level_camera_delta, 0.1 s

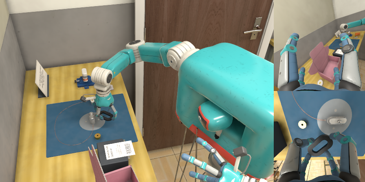R -141 915 973, 0 100 0, 54 0 84, 40, tips 0 -25 123, 43 0 123, 0 28 123, -42 0 123. L 135 614 461, -86 7 51, 44 -42 80, 126, tips 0 73 123, 73 0 123, 0 -73 123, -73 0 123. Base. Camera 996, 0 62 78, 100 0 0

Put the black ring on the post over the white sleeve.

R486499508500517500485t500505498i494500499m500493498r506500499 L500500500 B500500500
